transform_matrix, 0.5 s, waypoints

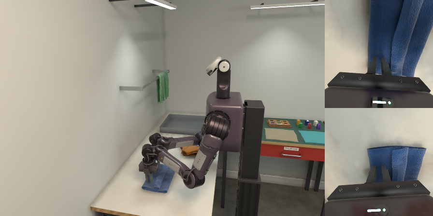R 478 -87 833, 0 0 -100, -100 0 0, 15. L 476 80 832, 0 0 -100, -100 0 0, 14. Base. Camera 40 1268 1713, 26 -92 -31, -97 -26 -4
right matrix: 0.000 -1.000 0.002 0.478 -1.000 0.000 0.004 -0.087 -0.004 -0.002 -1.000 0.833; gripper: 0.015
left matrix: -0.001 -1.000 -0.002 0.476 -1.000 0.001 0.000 0.080 0.000 0.002 -1.000 0.832; gripper: 0.014
base: 0.000 0.000 0.000

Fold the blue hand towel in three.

right matrix: -0.002 -1.000 0.012 0.474 -1.000 0.002 0.003 -0.088 -0.003 -0.012 -1.000 0.826; gripper: 0.011
left matrix: 0.000 -1.000 0.008 0.474 -1.000 0.000 0.001 0.081 -0.001 -0.008 -1.000 0.826; gripper: 0.013
